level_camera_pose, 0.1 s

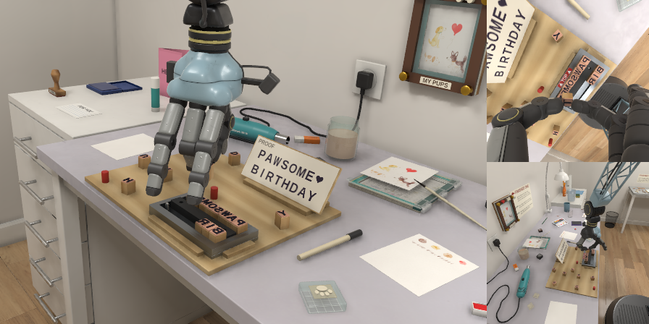R -41 293 699, 0 100 1, -33 1 -94, 12, tips 0 -20 158, 30 111 168, 0 16 161, -30 111 168. Base. Camera 399, 2 38 92, 100 -5 0
R490573425500600501467501406012t500500500i500500500m500500500r500500500 B500500500

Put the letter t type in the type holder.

R488578416500600500437500423000t500502499i500500499m500497498r500501499
